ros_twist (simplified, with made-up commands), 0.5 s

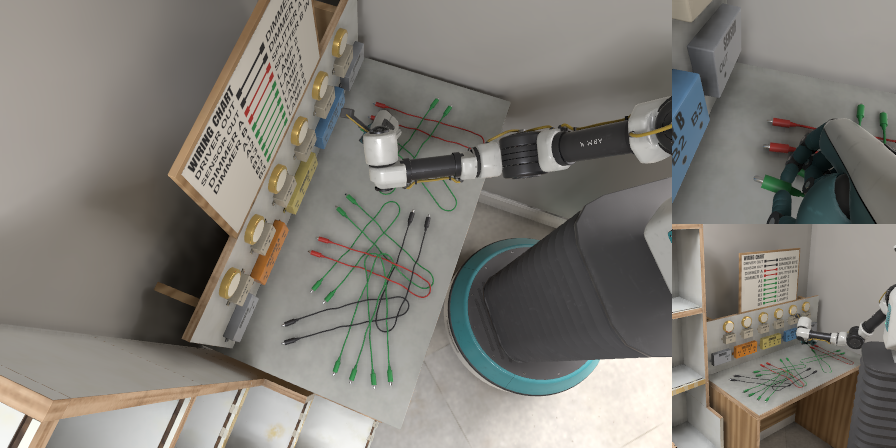R 452 -534 828, 32 -25 -91, -76 -65 -9, 1, tips 18 35 106, 18 56 108, 6 45 62, -11 43 56, -22 42 51. Base. Camera 617 36 1985, -2 -29 -96, -97 25 -6

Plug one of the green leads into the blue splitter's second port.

twist: {linear: {x: 0.030, y: -0.031, z: 0.017}, angular: {x: 0.04, y: -0.16, z: 0.27}}
gripper: {position: 0.000}
thumb: {thumb_x: 0.000, thumb_y: 0.000, thumb_z: 0.000}
index: {index_x: 0.000, index_y: 0.000, index_z: 0.000}
middle: {middle_x: 0.000, middle_y: 0.000, middle_z: 0.000}
ring: {ring_x: 0.000, ring_y: 0.000, ring_z: 0.000}
little: {little_x: 0.000, little_y: 0.000, little_z: 0.000}
cmd_vel: {linear: {x: 0.000, y: 0.000}, angular: {z: 0.000}}
